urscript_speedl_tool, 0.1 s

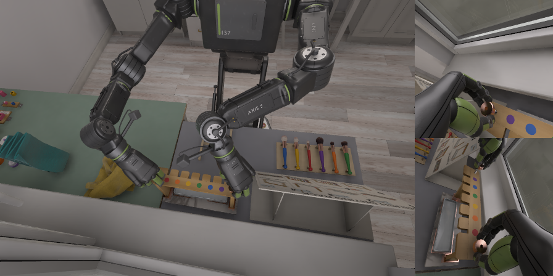R -221 650 233, 0 100 -1, 81 -1 -58, 19, tips 15 28 124, 23 63 125, 6 62 125, -10 43 56, -22 42 51. L 24 638 186, 0 100 0, -61 0 79, 19, tips 15 -27 124, 25 -61 126, 6 -61 126, -10 -43 56, -22 -42 51. Base. Camera 871, -7 87 49, 100 8 0

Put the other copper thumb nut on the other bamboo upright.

speedl(in_tool([0.000, 0.000, 0.000, 0.00, 0.00, 0.00]), a=5) # right
rq_move(244) # right
set_thumb([0.000, 0.000, 0.000]) # right
set_index([0.000, 0.000, 0.000]) # right
set_middle([0.000, 0.000, 0.000]) # right
set_ring([0.000, 0.000, 0.000]) # right
set_little([0.000, 0.000, 0.000]) # right
speedl(in_tool([-0.001, 0.003, 0.006, 0.00, 0.00, 0.00]), a=5) # left
rq_move(245) # left
set_thumb([0.000, 0.000, 0.000]) # left
set_index([0.000, 0.000, 0.000]) # left
set_middle([0.010, 0.008, -0.004]) # left
set_ring([0.000, 0.000, 0.000]) # left
set_little([0.000, 0.000, 0.000]) # left
set_base([0.000, 0.000, 0.00])
